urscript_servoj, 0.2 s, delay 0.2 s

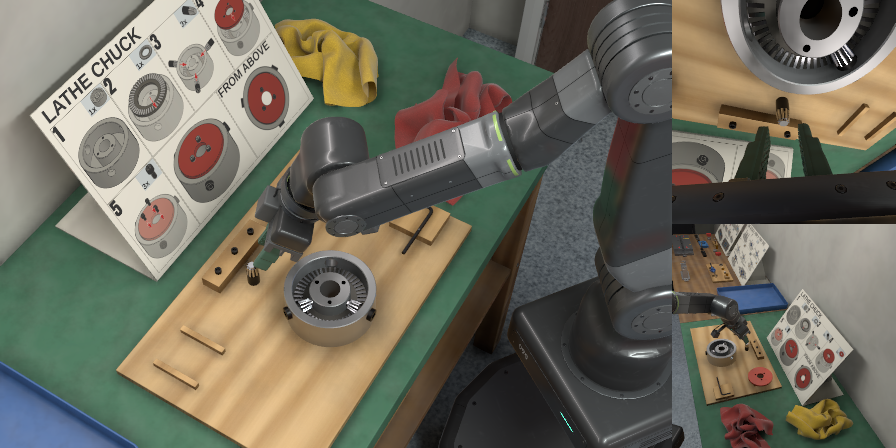R joints 19 21 95 -6 39 15, 517 -238 90, 38 -20 -90, 50 87 2, 28. Torso joints 347. Camera 715 489 1147, -23 -55 -80, -92 39 -1
servoj([0.3242, 0.3663, 1.6500, -0.1020, 0.6864, 0.2644])
rq_move(190)
set_torso([0.347])

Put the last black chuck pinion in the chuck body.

servoj([0.3260, 0.3793, 1.6596, -0.1077, 0.6608, 0.2263])
